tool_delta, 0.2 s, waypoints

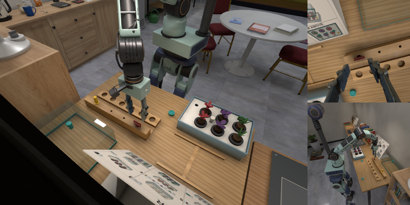R -56 497 407, 1 100 0, -85 0 53, 56. Camera 644, 2 73 69, 100 -3 0

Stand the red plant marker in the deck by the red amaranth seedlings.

R503502524500501500500
